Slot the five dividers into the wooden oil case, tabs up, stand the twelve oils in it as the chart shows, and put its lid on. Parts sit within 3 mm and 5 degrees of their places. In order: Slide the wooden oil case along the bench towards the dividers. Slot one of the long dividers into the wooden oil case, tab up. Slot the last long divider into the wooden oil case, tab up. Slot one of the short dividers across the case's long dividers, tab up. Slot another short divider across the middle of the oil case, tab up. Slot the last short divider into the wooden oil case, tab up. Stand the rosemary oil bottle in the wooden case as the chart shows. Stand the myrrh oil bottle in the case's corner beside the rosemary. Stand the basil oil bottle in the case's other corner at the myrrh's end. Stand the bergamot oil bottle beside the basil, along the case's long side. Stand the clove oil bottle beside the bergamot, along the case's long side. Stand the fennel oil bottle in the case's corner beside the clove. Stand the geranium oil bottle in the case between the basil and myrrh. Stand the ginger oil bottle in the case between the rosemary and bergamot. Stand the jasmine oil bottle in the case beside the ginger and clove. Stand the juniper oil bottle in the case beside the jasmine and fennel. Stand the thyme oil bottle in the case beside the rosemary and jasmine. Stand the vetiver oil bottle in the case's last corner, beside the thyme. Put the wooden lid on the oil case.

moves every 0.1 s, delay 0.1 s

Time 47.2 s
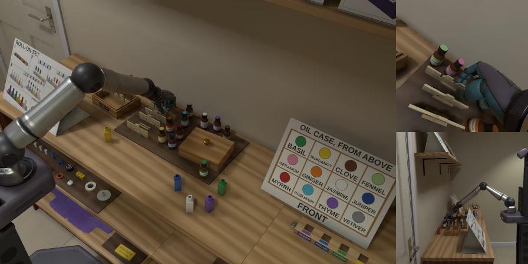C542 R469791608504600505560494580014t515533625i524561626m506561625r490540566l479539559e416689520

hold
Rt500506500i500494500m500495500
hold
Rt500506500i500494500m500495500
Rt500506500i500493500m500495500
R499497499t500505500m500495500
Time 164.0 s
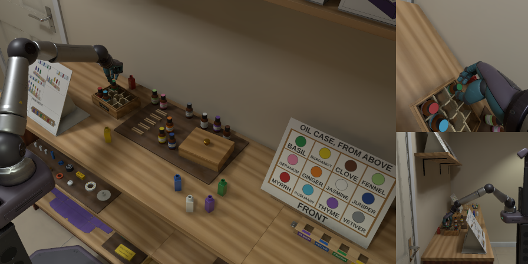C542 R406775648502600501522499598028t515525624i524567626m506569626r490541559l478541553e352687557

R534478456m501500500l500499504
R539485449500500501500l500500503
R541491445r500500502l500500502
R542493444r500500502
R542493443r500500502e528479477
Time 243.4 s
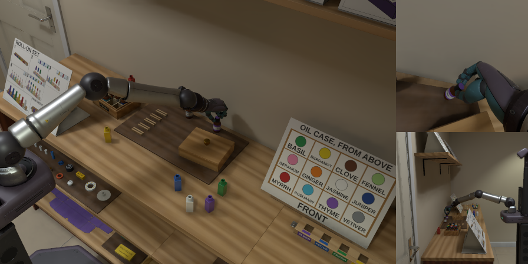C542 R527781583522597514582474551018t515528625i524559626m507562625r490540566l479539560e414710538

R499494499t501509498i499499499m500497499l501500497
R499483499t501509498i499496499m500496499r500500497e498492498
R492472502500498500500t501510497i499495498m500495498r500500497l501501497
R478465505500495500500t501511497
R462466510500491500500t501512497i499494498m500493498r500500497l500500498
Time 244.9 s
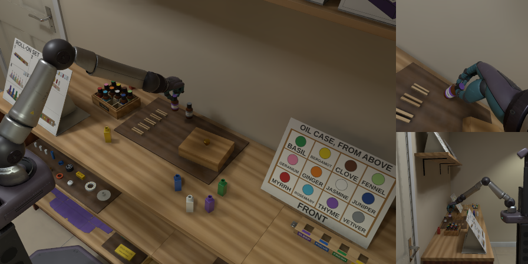C542 R475763599514597522552474581014t515531624i524558625m506561625r490542556l478541551e391671530

R434490517500483500500
R434490518500483500500
R434490518500483500500
R433490518500482501500
R434490517500483501500
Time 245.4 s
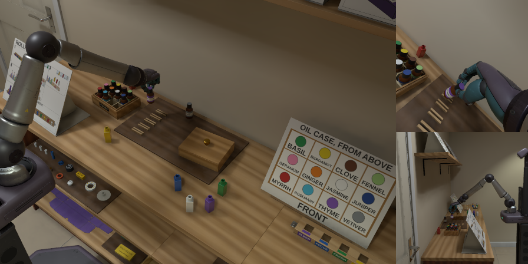C542 R448759608509597525531474592014t515531624i524558625m506561625r490542556l478541551e382664526

R434490517500483501500
R434489518500483500500
R434490517500483500500
R434491517500484500500
R439495516500485500500
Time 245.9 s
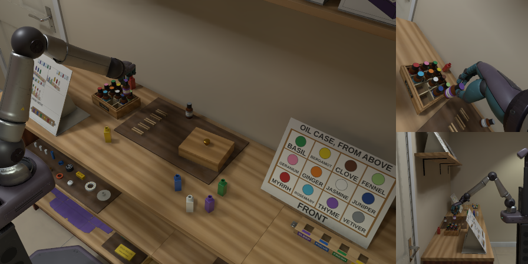C542 R421755616503597526509474596014t515531624i524558625m506561625r490542556l478541551e373659524

R447503514500487500500
R462511509500490501500e500503504
R478515505
R491514501
R498509499
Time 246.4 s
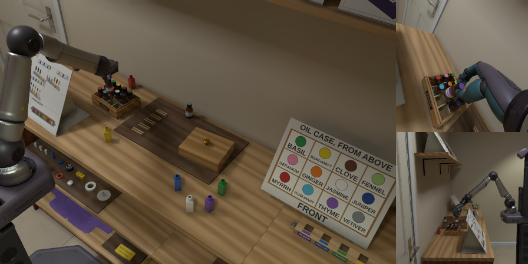C542 R406759620499597526496474597014t515531624i524558625m506561625r490542556l478541551e372660525

R500505498
hold
Ri499494498r500501499l500501500
hold
R500499499
hold
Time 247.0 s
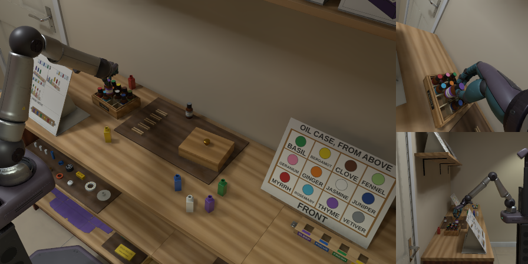C542 R406760620499597526496474597014t515531624i524558625m506561625r490543556l478542551e373660526

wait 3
R501499498
hold
hold
R500503499497500498500
R500508500495500496500
R500517500495500496500
R501524500
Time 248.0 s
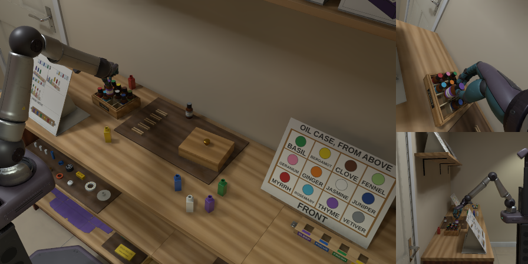C542 R407762620501597522496478597014t515531624i524558625m506561625r490543556l478542551e372661527

R501527499
R501527499
R500527498
R500528498
R500526498
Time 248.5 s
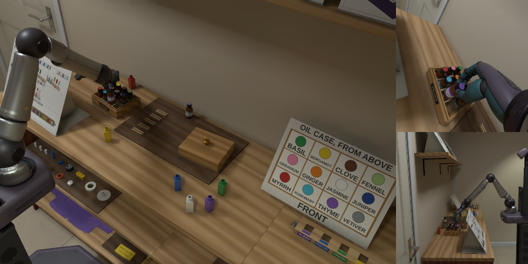C542 R407773620502598521495480598014t515531624i524558625m506561625r490543556l478542551e376666532

R500521499
R500515499
R500510499
Rt502517494
hold
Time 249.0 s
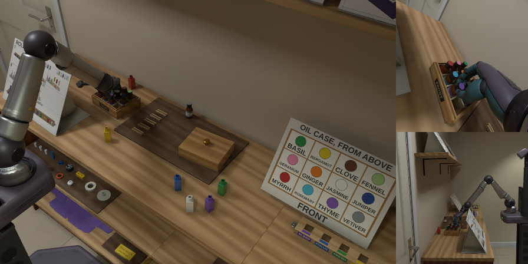C542 R407781620502598521495480598014t515531624i524558625m506561625r490543556l478542551e379669535

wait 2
Rt501509498i499497499m500495498
Rt500500501i500499500m500499500
R500499498t500498500i500502500m500502500
R500496498t500496500i500504500m500504500
R501487498t500495499i500509500m500506500r500499502l500499501
R504475498500501500500t500495500i500509500m500506500r500497503l501498505
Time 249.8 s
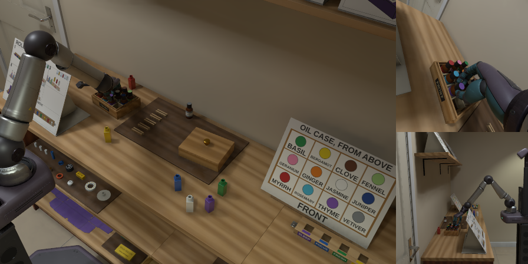C542 R407780620502598521496480598023t515527624i524563625m506565625r490543556l478542551e378668535

R521470495500503500500t500499500i500505500m500503500r500499505l500499503
R540470492501507500500r500499503l501498504
R558478488501510500500r500500502l501498503
R567485487502511500500r500501504l501499503
R571490486502512501500r500501504
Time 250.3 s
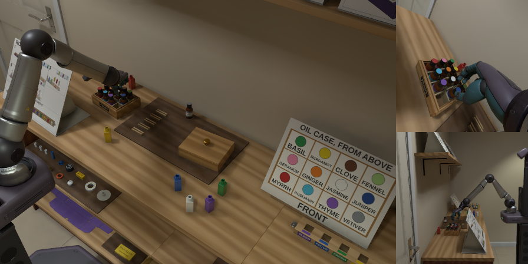C542 R422770617504598521504479598028t515525624i524568625m506569625r490541562l479539557e380666531

R572492486502512501500r500500502l500500502
R572493485502512501500r500499501
R572493485501512500500r500499501
R573493485501512500500
R573492486501512500500r500499501
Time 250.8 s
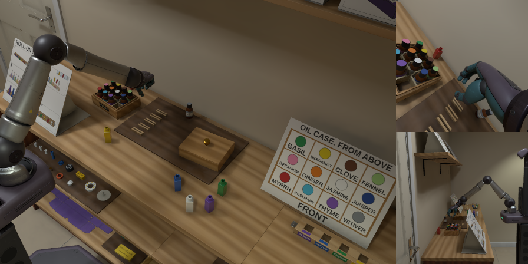C542 R452767612507597522521477595028t515525624i524568625m506569625r490541565l478539559e388671532

R573492486502513500500
R572493486502513500500r500500501
R571493486502513500500e529525502
R570495486502512500500
R563501487502511500500
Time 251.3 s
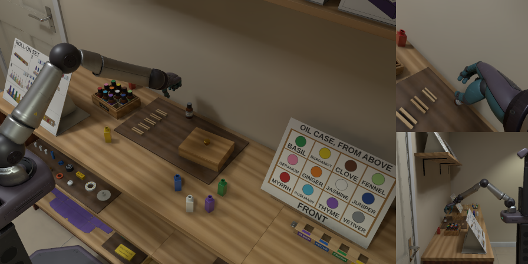C542 R481765606510597523537475589028t515525624i524568625m506568625r490540566l478539559e399681533

R553509489501509500500
R535515493
R518516496501503499500
R506513498
R501508499
